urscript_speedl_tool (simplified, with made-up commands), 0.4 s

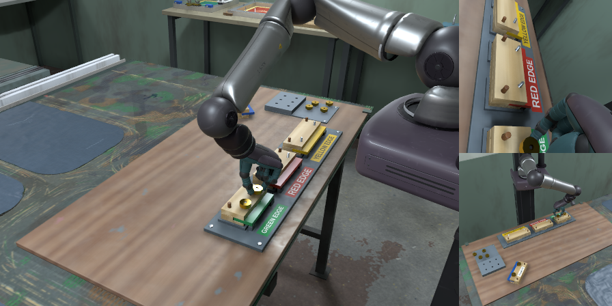R 70 542 789, -1 100 0, 86 0 51, 9, tips 16 30 124, 15 64 125, 7 45 63, -10 43 56, -22 42 51. Base. Camera 602, 1 50 87, 100 -1 0

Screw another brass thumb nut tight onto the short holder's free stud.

speedl(in_tool([-0.001, 0.002, 0.001, 0.01, 0.00, 1.98]), a=5)
rq_move(255)
set_thumb([0.000, 0.000, 0.000])
set_index([0.000, 0.000, 0.000])
set_middle([0.000, 0.000, 0.000])
set_ring([0.000, 0.000, 0.000])
set_little([0.000, 0.000, 0.000])
set_base([0.000, 0.000, 0.000])
